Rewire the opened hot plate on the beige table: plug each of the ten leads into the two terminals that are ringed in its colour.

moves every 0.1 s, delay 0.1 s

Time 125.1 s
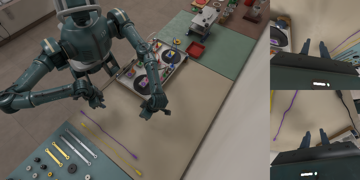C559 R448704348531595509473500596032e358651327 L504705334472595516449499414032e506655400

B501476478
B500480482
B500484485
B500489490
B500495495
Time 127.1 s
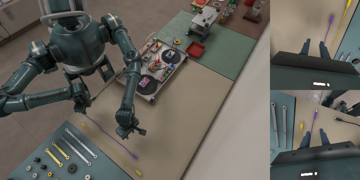C559 R426709344486599503521500598032e362645321 L492710308510599490431500427032e494653388

R493506504504512514500e518498499 L504505485489505490500e505495502
R493505504504512513500 L505505485489505490500
R493505504504512513500 L505506485490504490500
R493506504506513513500 L504506485489504491500
R494506503507513513500 L504506485489504491500
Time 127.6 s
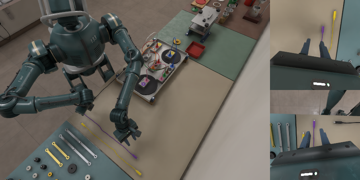C559 R422712346465592516541500591032e370646321 L494713301526592471426500433032e496652389

R494505504507512512500 L506505485489504491500
R493505504507512512500 L504505485489505491500
R493505504508513512500 L504505485489505491500
R493506504509512511500 L504506485489505492500
R493506504509512511500 L504506485488504492500e497501499
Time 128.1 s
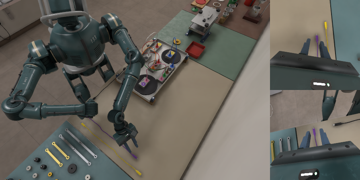C559 R419715349452578539563499578032e374651320 L497716292537579450420500440032e497653389

R493505503509512510500 L504505486488504492500e497503498
R495504502507509507500 L503503489491504494500
R497503502505506505500 L502503493494503496500
L501501496
R499500500501501501500
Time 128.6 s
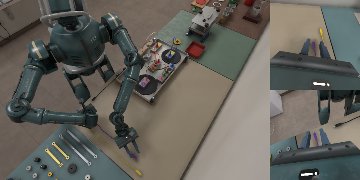C559 R416717350450564558575499566032e373657320 L499719286542564436416499445032e496655388

hold
R500500500
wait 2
R499508499499500499491 L500507499500500500494
R498516497 L499514498500501500500
R498520497e503506500 L499519498e499518498
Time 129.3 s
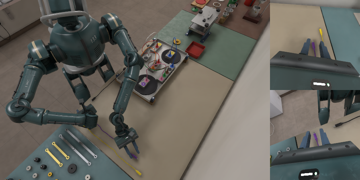C559 R416720350450565557575500566024e373659320 L499721286541565436416499445026e495658388

R499520498 L500519499
R500516499 L500516500e500518500
R500510500 L499510499e499512500
R500505500 L501506500
hold
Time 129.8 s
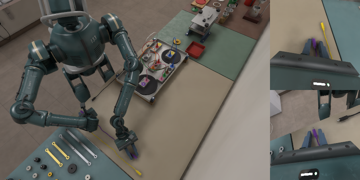C559 R415727349450565557575500566023e375661320 L498729286541565436416500446026e494665388

hold
R500503500500500500477 L500502500501500500474
hold
L500502500500500500500
hold
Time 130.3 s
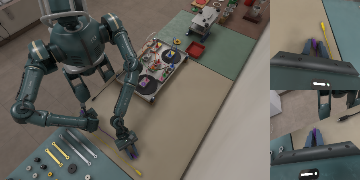C559 R416727349450564558575500566010e375661320 L498729286541564436416500446026e494665387

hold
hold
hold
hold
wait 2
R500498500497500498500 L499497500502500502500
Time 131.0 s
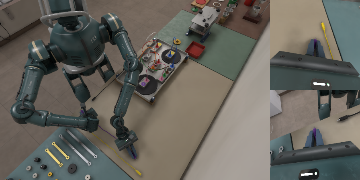C559 R416727349450565558575500566009e375661320 L499729286542564436416500446009e494665388

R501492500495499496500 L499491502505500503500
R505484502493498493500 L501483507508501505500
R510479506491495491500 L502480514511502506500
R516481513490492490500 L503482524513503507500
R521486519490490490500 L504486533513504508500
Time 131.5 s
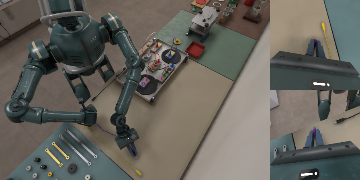C559 R419720351455577546571500570009e373654320 L499722290534576445415501448010e501658390

R524489523491488489500 L506489538513504507500
R526490525492488489500e525484505 L507491541513504507500e528482521
R527491525492488488500e527483507 L506492542513504507500
R527491525492488488500 L507492542514504507500
R526491525493488487500 L507492542514504506500
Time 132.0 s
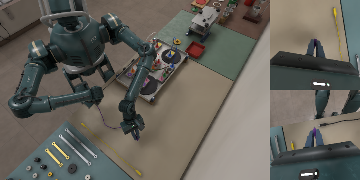C559 R433714364466591521553500585009e387645323 L502715312519591463411500455009e516649402

R526491525494488487500 L507491542514504506500
R526491525494488487500 L506491542514504506500
R527491525495488487500 L506492542514504506500
R527491525496488486500e521487512 L507492542514504505500
R526491525496488486500 L507491541515504505500
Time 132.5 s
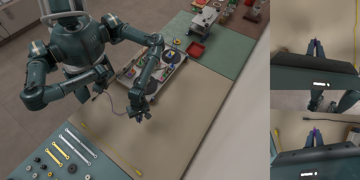C559 R446710376484599505534501594009e397641328 L504711333507598483408500462009e525646411

R526491525496488486500 L507491542515504505500e510493517
R527491524497488486500 L507492542514504505500
R527491525499488485500 L506492542515504504500
R527491525499488485500 L506491541515504504500
R527491524499488485500 L507491541515504504500
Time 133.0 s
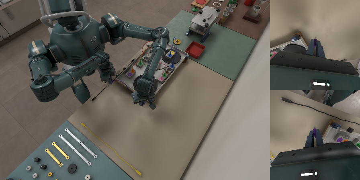C559 R462704392514599498509500600009e410635336 L508705358496599513404500470009e532643423

R527491525500488486500e512496511 L507491542515504504500e508496515
R526491525501488486500 L506491542514504503500e506495515
R525490524501488485500 L506491540514504503500e506497514
R522490521502488485500 L505491534515504503500
R518491516503487486500 L504491527515504503500
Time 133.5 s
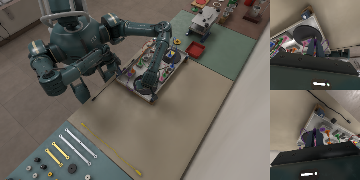C559 R477699405540591504486501599009e416634340 L511700380491592539402500478009e535642431

R510492509504487486500 L502491516515504502500e495495492
R505492504504489486500 L501492508514504502500e490490485
R504497502504490488500 L499497505512503502500e492495487
R507503503503492492500 L499503508509502501500e497502493
R512511505502496495500 L499512513506502500500e502506500
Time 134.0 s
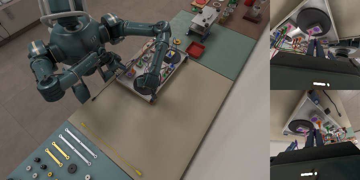C559 R482696409559578521465501594009e411641335 L512696388490579561401500485009e532640426

R515517506 L499518515e505507506
R512515505 L499516512
R507510503500499500500 L499510508
R504504501 L499504504
R501501500500500500500
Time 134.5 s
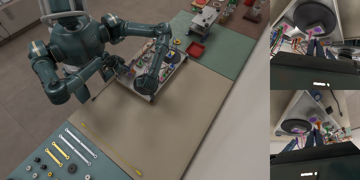C559 R488702411560576524462501593009e415646336 L511703394492576564401500486009e534643428

L500500500
hold
R500500500
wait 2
R499505500 L499506497506500502500
R498510499501500501500 L499511495511500504500
R499512499 L499512496508500503500
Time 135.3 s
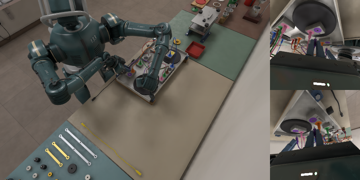C559 R488704412560576524463501593009e415648336 L511705393490572568401499486009e533646424

R500510499 L499510499
R500508501 L500509500500500499500
R500508500 L500509500
R500509499 L500509499500500500500
R500509500 L500509500e499503497
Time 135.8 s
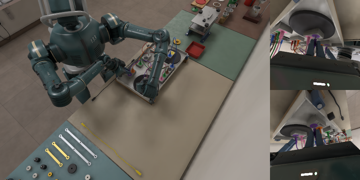C559 R487709411560577524463500593009e416652336 L511710393489569572401499486009e532649422

R500511500 L500512500e499503497
R499515501 L499516500e500505499
R500513501 L500516500
hold
hold
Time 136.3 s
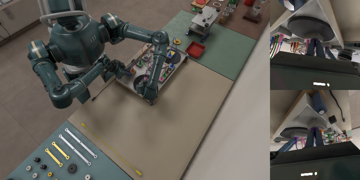C559 R488712411562575524463501593009e416654335 L511713393490567573401499487009e532650420

R499510500
L500507500
R500505500500500502500 L500504500499500501500
R500501500500500501500 L500500500500500501500
R500500500
R500500500500500500510 L500499500499500500510
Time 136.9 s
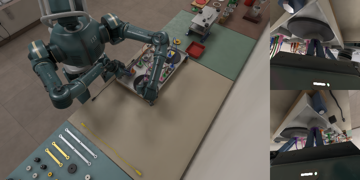C559 R488712411561575524463500593009e416654335 L511714392489567573401498487009e532650420

R500500500500500500507 L500499500500500500507
L500500500
hold
L500500499
R497496499e497494498 L501496496
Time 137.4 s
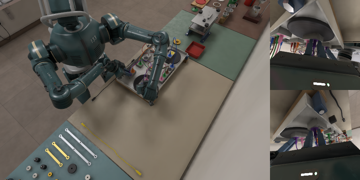C559 R488712411561575524463500593016e416654335 L511713392489567573401498487016e532650420

R492491497e494491497 L501492491
R486483494e487486493 L502485484e491491489
R482478492e482482491 L503480478499500500500e486483484
R482479493499501503500 L503481478497499499500e487483488
R485484494498501506500 L502485483494499499500
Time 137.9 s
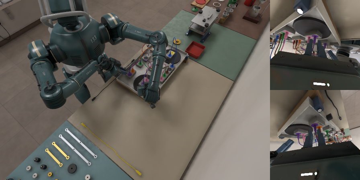C559 R480702408560576523463500593016e409645332 L512705383489569572401499486016e526644414

R492492496496502510500 L502492490488499499500
R497499498494503514516 L501498496484498498516
R499503500494504516500 L501502500482497497500
R498504499494504517500 L502503499482497497500
R491504495495505516500 L509503498483497497500e512492527
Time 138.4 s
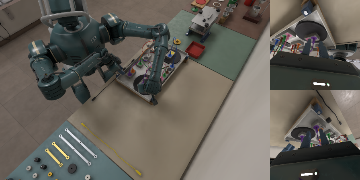C559 R477701407539591513469500595032e414636339 L513704380490587549402498482032e532640425

R481504490496506514500 L518503496484496497500e511494527
R469504483496506513500 L529502493486496497500e510500524
R460504477497506512500 L538503491488496498500e508504519
R458503473497507511500 L542503487488495498500e506504514
R460503472497509511500 L541503483489494497500
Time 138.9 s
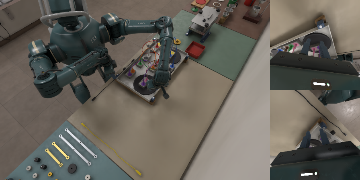C559 R460703397517598503481500598032e408633336 L530705376492597523403498475032e537639437

R470504473498511511500 L535503475489493496500
R482506472499514511500 L527504467489491496500
R502506475500516510500 L512504460490490496500
R520505480500516508500e511503504 L498504456492490496500e489501472
R532505485500515507500e522503510 L486503455493491497500e485499468
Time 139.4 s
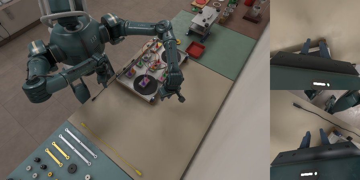C559 R454705384500600500504500600032e401634332 L541707360496600505408499461032e536642432

R538504489500514505500 L481503458495491498500e484502468
R531503493500510503500 L484502469497493498500e486501476
R521502496500506502500 L488501480498496498500
R510501499 L494500491
L498501497499500500500
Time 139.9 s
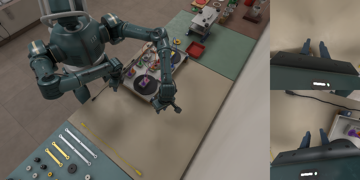C559 R469707380492600502523500597032e413636338 L534708343500600499414499450032e528643417

hold
hold
hold
B500496496
B501489489
B501482482
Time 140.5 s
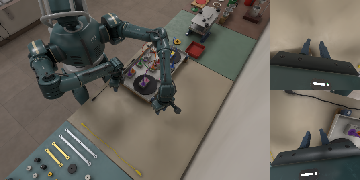C559 R468707379492600501524500597032e410636336 L532708341499600498413498451032e526643414

B501475476
B501471472
B501469470
B501469470
B501470471
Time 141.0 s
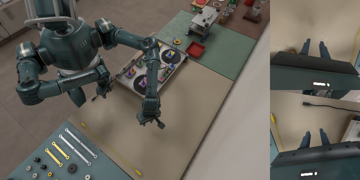C559 R449707365493600502533500594032e386636328 L509708321499600498409499460032e510643394

R500500500 B501474475
B501480480
B501486487
B500494494
hold
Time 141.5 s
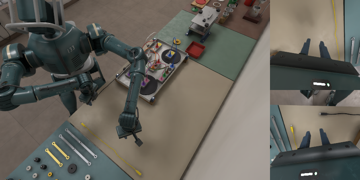C559 R434707356493600503540500591032e371636325 L490708308499600498406499467032e499643382

hold
hold
hold
hold
hold
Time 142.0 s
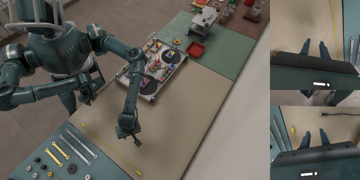C559 R434707356493600503541500591032e371636325 L490708308499600498406499467032e499643382

R494501498501500502500 L505501498498500499500
R486502495503501505500 L512501496494499497500
R475503491505502510500 L521503492489498496500
R465504488506503514500 L528504489485498495500
R461505485507504515500 L532505487483498494500
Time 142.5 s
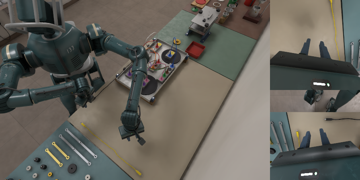C559 R423708352480597510543500590032e366639322 L499709304506598483406499465032e503643387

R462505484508504515500e483507492 L532505486483498493500
R465505484508505516500 L530506484483497493500
R469506484508507516500 L526506482482496493500e507503509
R476506484508508515500 L521506479483494493500e502503502
R484506483508509514500 L515505476484493493500e497504494
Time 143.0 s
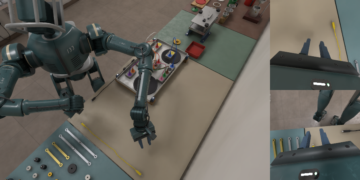C559 R405711343456585529554500584032e358645318 L514713295521586454409499458032e508646392

R494507483508511512500 L508507472486493493500
R504507484508513510500 L500507470488492493500
R514507484507515509500 L490507468489490494500
R523508485506516507500 L483506467491489495500
R530508486505516505500 L478506467493489495500
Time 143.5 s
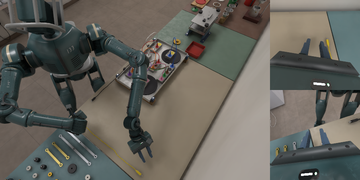C559 R408715335451571551572500570032e363653318 L514716280538572442416499445032e502649383

R532506488504516504500 L477505468494490496500
R527504491503513503500 L480504476496492497500
R518503495502508501500 L487503485498495498500
R509502498 L494501493499497499500
L498500498499499500500
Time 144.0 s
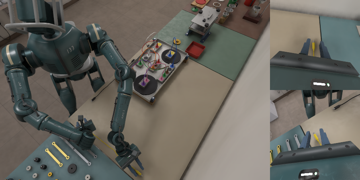C559 R421717330461564566585499552032e377664324 L504719267551565443426500433032e484658368

hold
hold
hold
R499507498500500500494 L500508500501500499491
R499514497 L500515500501501499500
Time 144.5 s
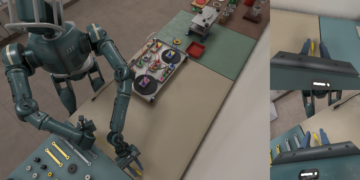C559 R421718329461564565585499552027e377664324 L504720267551565443426500433029e484658368

R499519498 L500520499
R499520499499500500500e503507503 L501520500
R499516499 L500517500
R500510500 L500510500
R500505500 L499505500
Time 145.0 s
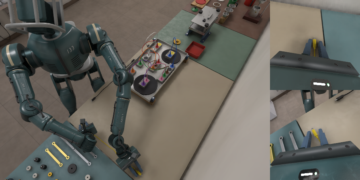C559 R421727329461565565585500552026e379669325 L504729267551565443425501434023e482664367

R500502500
hold
R500502500500500500474 L500502500501500500477
hold
hold
hold
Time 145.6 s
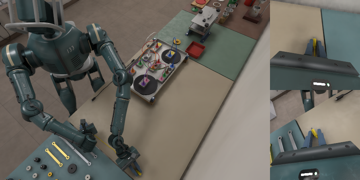C559 R421727329461565565586499552010e379669325 L504729266551564443425501434010e481664366

R500502500
hold
hold
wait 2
R500497499498500499500 L501497501502500502500
R501492499495500497500 L500491502504499504500
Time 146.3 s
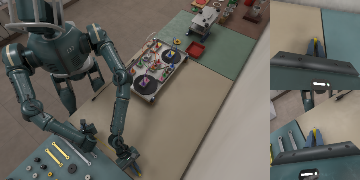C559 R421727329461566565585500552009e378668325 L504729267550566444425501434009e482664367

R501482499491499495500 L499481504507498506500
R502475500489498493500 L497475508510496509500
R504474502488497491500 L494474516511494511500
R506475505487496491500e485465496 L492475523512492511500
R507475507486495491500e488463500 L491475528512491511500
